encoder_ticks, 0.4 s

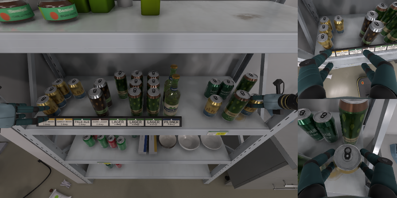R joints 16 43 17 82 53 -69 66, 582 -524 93, 71 6 -70, 8 -100 0, 56, tips 19 -36 131, 19 37 131, -19 37 131, -19 -38 131. L joints -7 35 43 137 60 -98 88, 418 399 206, 70 -10 -71, -14 -99 1, 72, tips 19 44 131, 19 -44 131, -19 -44 131, -19 45 131. Torso joints 934. Base. Head 0 45. Camera 134 0 556, 71 0 -71, 0 -100 0
2234,2533,2237,2983,2654,1267,2803,56,19,-36,131,19,37,131,-19,37,131,-19,-38,131,1973,2452,2537,3602,2728,929,3045,72,19,44,131,19,-44,131,-19,-44,131,-19,45,131,934,0,0,2048,2048,2561

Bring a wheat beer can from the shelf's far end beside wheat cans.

2237,2537,2236,2984,2654,1260,2806,38,19,-20,128,19,13,126,-19,13,126,-19,-12,126,1973,2452,2538,3602,2729,928,3045,72,19,44,132,19,-44,131,-19,-44,131,-19,44,131,934,0,0,2048,2048,2560
